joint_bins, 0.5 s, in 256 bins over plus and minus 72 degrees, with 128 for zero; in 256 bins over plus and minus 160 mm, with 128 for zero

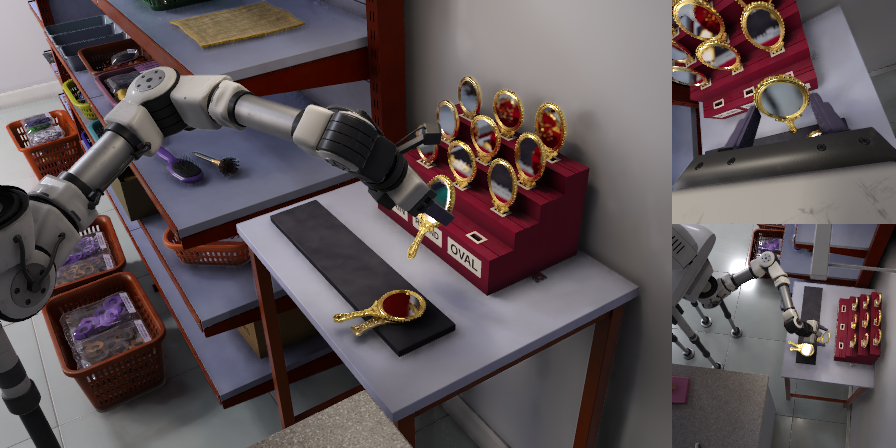R joints -50 109 86 103 114 81 -66, 867 34 188, 63 28 -73, 22 -96 -18, 70. Torso joints 544. Base. Camera 561 -805 738, 15 82 -55, 97 -23 -8

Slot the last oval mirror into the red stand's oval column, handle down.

127 118 132 121 164 108 108 145 128 128 128 128
